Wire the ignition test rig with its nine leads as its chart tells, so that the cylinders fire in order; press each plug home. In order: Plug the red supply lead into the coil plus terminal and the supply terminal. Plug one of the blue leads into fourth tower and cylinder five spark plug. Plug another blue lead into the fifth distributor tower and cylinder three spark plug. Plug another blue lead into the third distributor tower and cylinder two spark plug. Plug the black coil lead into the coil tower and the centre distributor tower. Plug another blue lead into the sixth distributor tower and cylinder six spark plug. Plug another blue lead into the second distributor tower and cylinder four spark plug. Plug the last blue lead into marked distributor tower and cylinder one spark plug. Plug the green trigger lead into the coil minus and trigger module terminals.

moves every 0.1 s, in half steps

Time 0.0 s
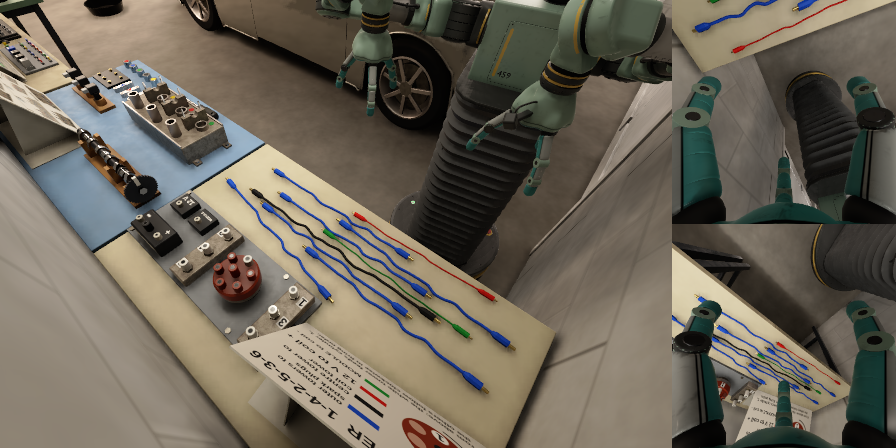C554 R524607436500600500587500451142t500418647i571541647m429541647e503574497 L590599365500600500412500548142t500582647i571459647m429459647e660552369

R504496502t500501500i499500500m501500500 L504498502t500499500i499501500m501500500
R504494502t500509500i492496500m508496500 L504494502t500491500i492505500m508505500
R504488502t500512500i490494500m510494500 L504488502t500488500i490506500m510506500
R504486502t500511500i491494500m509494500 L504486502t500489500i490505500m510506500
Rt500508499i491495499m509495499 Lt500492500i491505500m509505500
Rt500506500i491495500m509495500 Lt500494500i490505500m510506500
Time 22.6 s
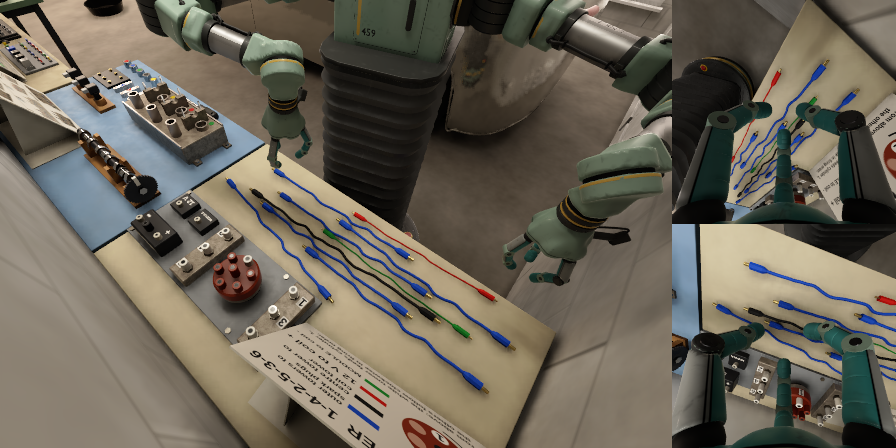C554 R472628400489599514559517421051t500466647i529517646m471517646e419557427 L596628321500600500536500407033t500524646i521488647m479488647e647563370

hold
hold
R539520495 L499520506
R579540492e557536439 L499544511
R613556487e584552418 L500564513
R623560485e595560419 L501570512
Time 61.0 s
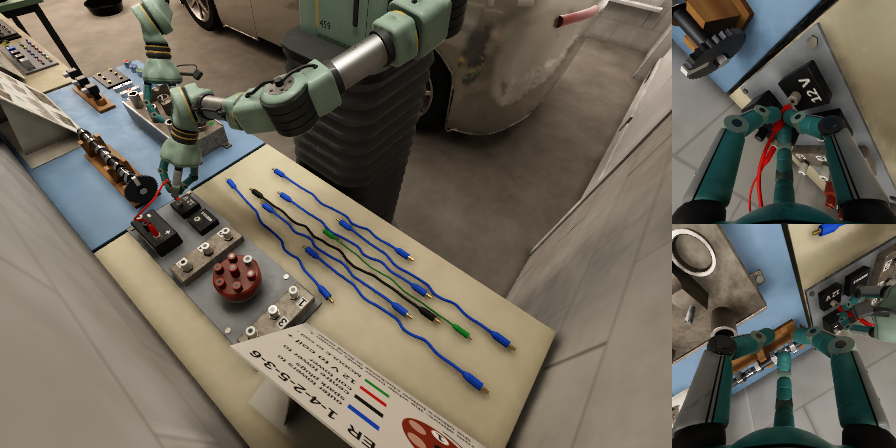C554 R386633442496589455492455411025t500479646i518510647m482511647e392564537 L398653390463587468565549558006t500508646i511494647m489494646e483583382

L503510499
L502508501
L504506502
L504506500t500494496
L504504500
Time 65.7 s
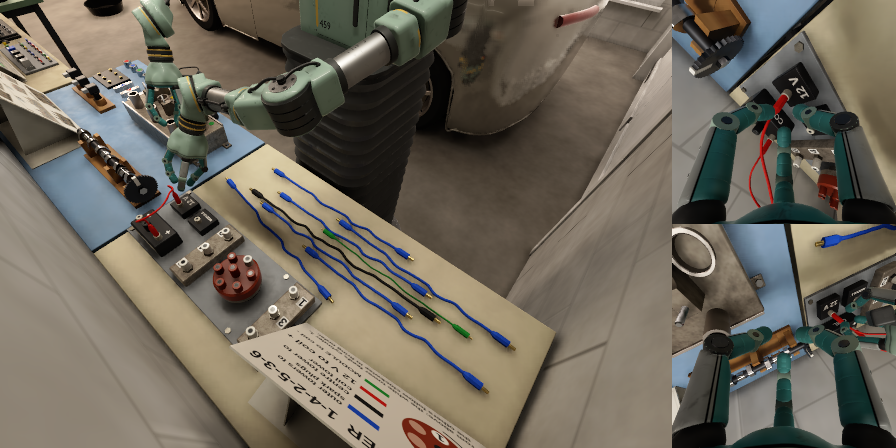C554 R389635440498591458502458409032t500476646i520512647m479512647e391565535 L404648395462587468565549558025t500520647i518489646m482490647e484580378

R529512479511470506500 L572458517499512493500t500513500i511494500m489494500e523464456
R528512481510470507500 L580470502498518490500t500513500i511494500m489493500
R530514482510470507500 L585482479498526486500
R530514482510470507500 L586490461499532481500
R531514480511470506500 L587498446498538478500
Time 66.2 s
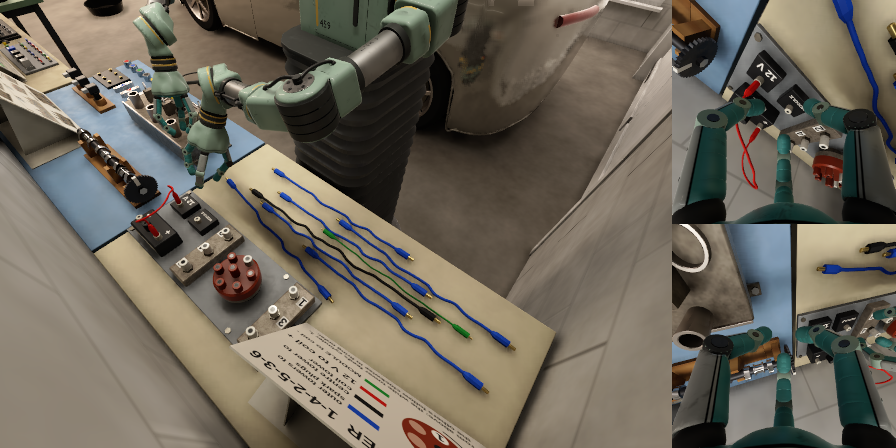C554 R394638436503593464524465409032t500476646i521512647m479512647e388567526 L420643392465590473578543545051t500534647i529483646m471483647e492574366

R531512480511470506500 L587502437499540477500
R530512482510470507500 L587504433499540477500
R530514482510470507500 L585504432499540477500
R528514481510470507500 L584504434499542477500
R528514481510470507500e491500443 L584504434499542477500
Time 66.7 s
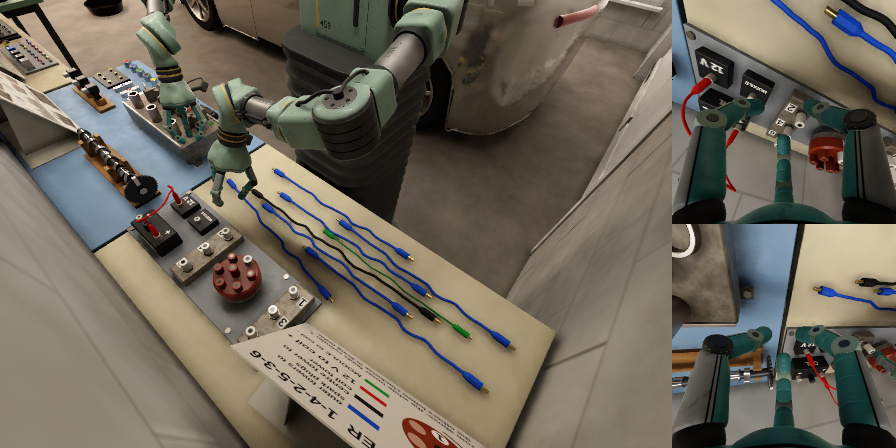C554 R400642432505596472545473415032t500476646i521512647m479512647e387569517 L438644379474595481594529519052t500534647i529483646m471483647e508571353

R529512479510470507500e492502446 L584502434498542478500
R530512482510470507500e494502447 L584504434498540478500
R530512482511470506500 L586502435498540478500
R530512482511470506500 L586504435499542477500
R531514480511470506500 L584504434499542477500
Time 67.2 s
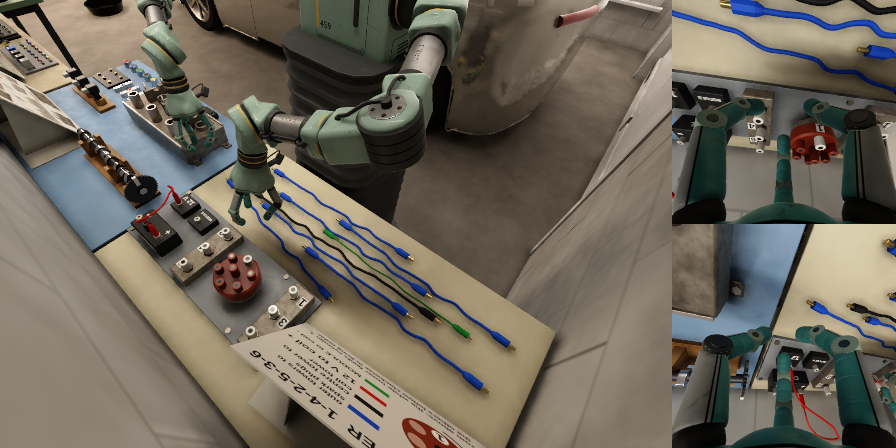C554 R406645429506598481564481425032t500476646i521512647m479512647e385569507 L456646365484598486598514489052t500534647i529483646m471483647e525569344

R531514480510470507500 L584504434499542477500
R530514482510470507500 L584504434499540477500
R530514482510470507500 L586504435498542478500
R530512482510470507500 L586504435498542478500
R530514482510470507500 L584504434498542478500
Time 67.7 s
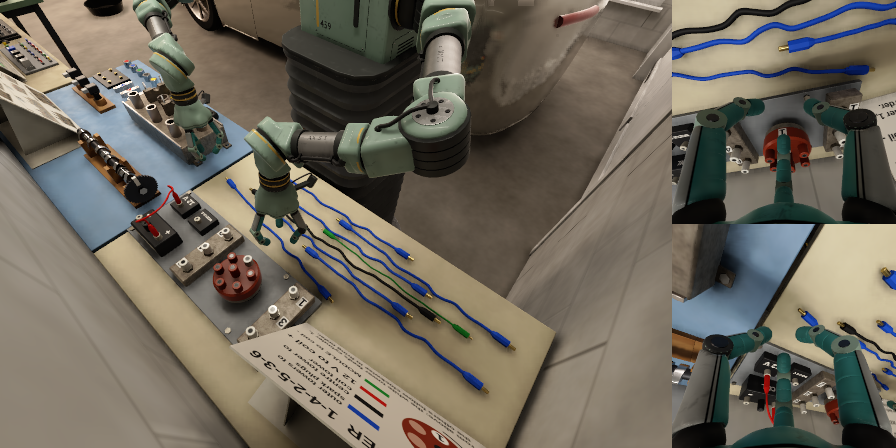C554 R411649425504599489579490440032t500476646i521512647m479512647e386571496 L473647351496599488592498460052t500534647i529483646m471483647e539567340

R530514482510470507500 L584504435497540476500
R530516482511472506500 L584504435497540476500
R531516480509474505500 L584504435497542476500
R531518480509476505500 L584506435498540478500
R533522479506478505500 L582510439499538481500
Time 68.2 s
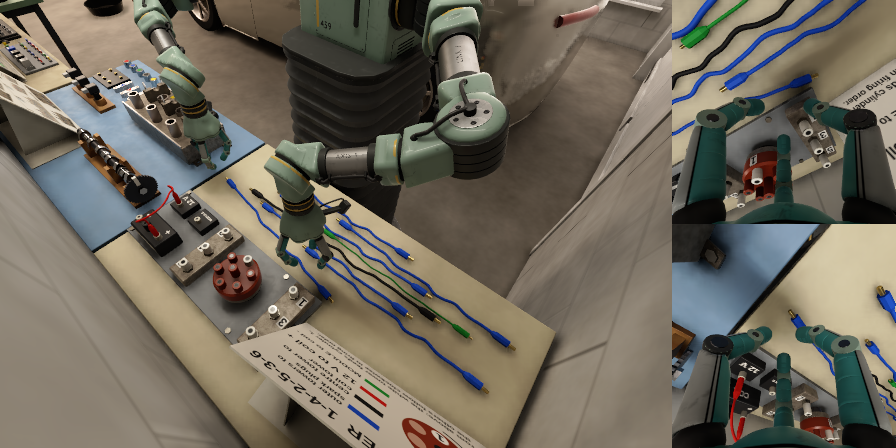C554 R417653420502600497590497456032t500476646i521512647m479512647e387572484 L491649336509599485574484435052t500534647i529483646m471483647e551566338

R535524480506482505500 L581516441499534481500
R536528478504486505500 L574526444498526486500
R534530477504490502500 L567534449498518490500
R526522484 L544528467
R515512492 L524514483
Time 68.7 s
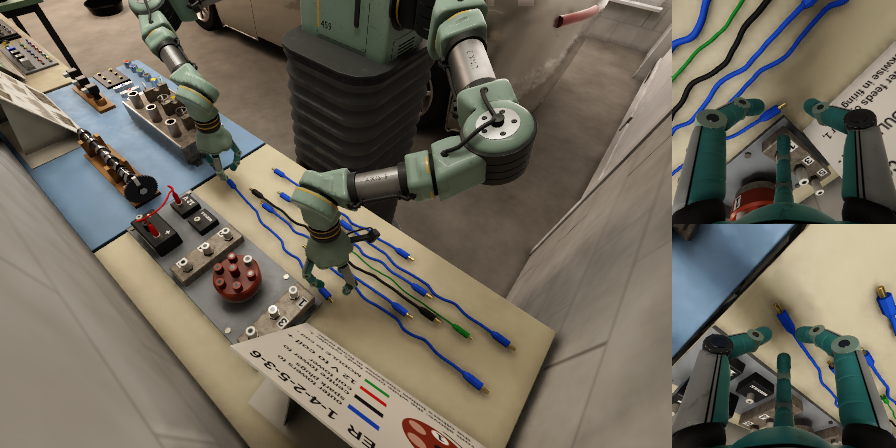C554 R424659416500600500593500464032t500476646i521512647m479512647e391577474 L505655326514598483562478425052t500534647i529483646m471483647e561569339

hold
L501498503
hold
hold
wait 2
R498496504 L498496504
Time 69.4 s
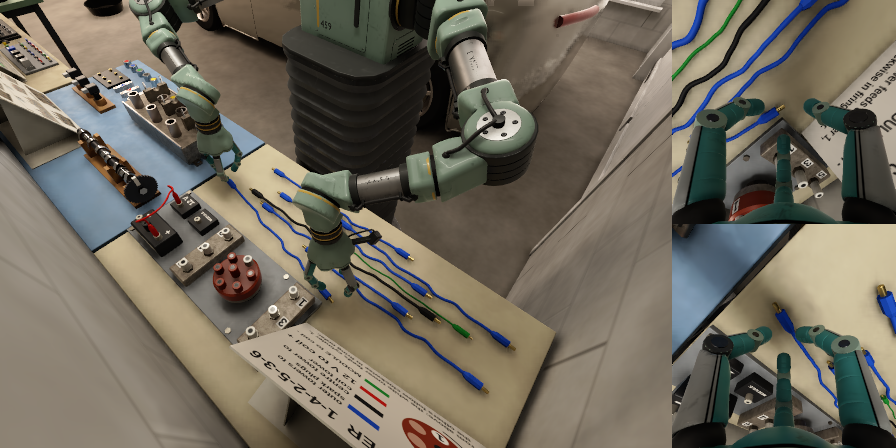C554 R424659416500600500593500464032t500476646i521512647m479512647e391577474 L505655325514597483562478425052t500534647i529483646m471483647e562570339

hold
L498496504
hold
hold
R501520503
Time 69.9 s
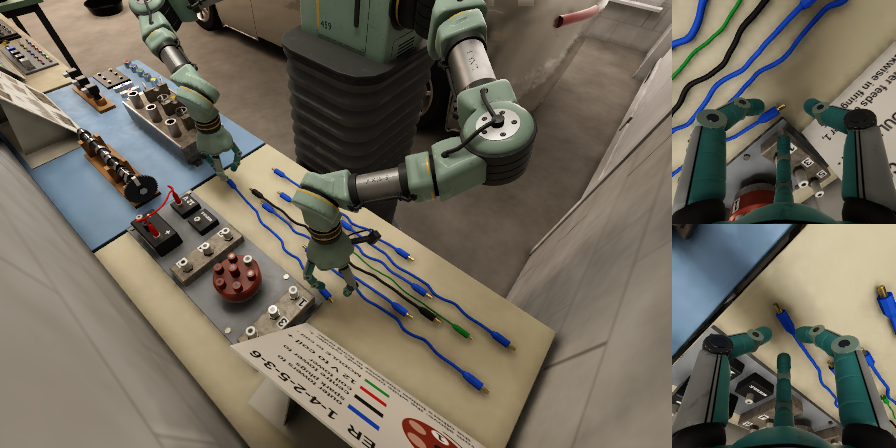C554 R424659416500600500593500464032t500476646i521512647m479512647e391577474 L505655326514597483562478425052t500534647i529483646m471483647e561570339

R501542503
R500556504
R500556504
R500550504
R501544503
